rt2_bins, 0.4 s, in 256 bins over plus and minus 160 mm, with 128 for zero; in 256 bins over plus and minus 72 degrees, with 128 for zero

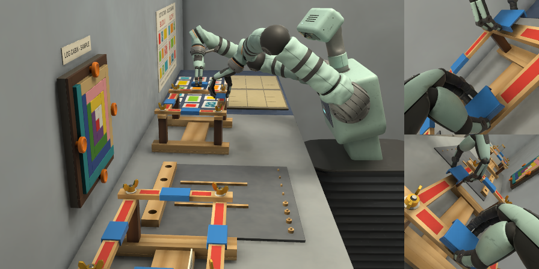R 618 -214 190, 0 0 -100, 5 100 0, 32, tips 13 18 104, 18 62 105, 4 63 105. L 528 -61 178, 2 -1 -100, -100 4 -2, 32, tips 12 -15 104, 18 -60 105, 3 -61 105. Base. Camera 486 1663 625, 6 -94 -33, -100 -6 0

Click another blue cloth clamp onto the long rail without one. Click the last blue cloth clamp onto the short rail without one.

0 128 128 125 128 129 128 200 128 128 128 128 128 128 128 128 128 127 129 125 128 128 128 199 128 128 128 128 128 128 128 128 128 128 128 128
